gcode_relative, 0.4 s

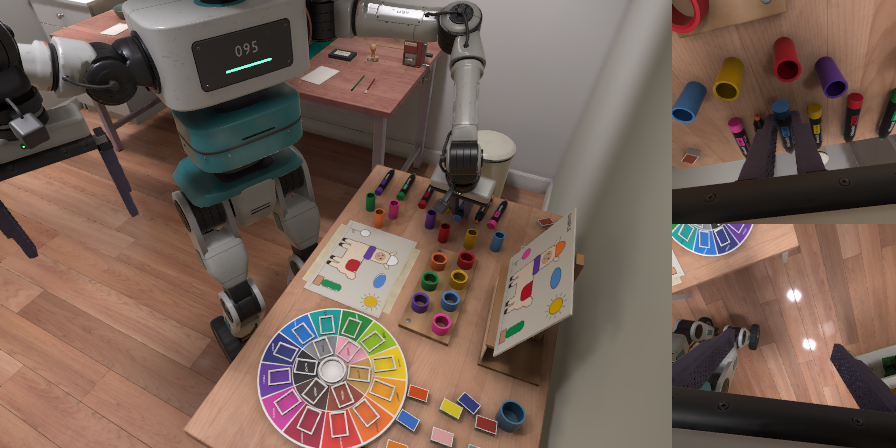R 336 -381 337, 0 0 -100, 0 -100 0, 128. L 457 359 45, -19 42 -89, -92 -40 1, 19. Base. Camera 912 -332 759, -59 41 -70, 59 81 -2

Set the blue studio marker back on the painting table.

T2 G91 G1 X-1.1 Y8.5 Z-24.1 A2.6 B0.8 C0.5 S0.3
